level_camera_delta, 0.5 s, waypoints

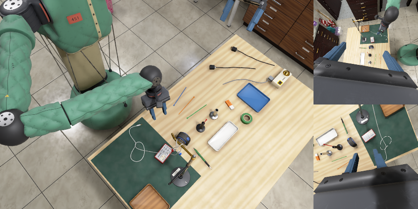R 47 1012 446, 20 92 -35, -87 0 -49, 44. L 299 646 637, -38 67 -64, -55 39 74, 110. Camera 1292, 3 90 44, 100 -4 0

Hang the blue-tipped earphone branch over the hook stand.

R496501503501499501500 L501501501
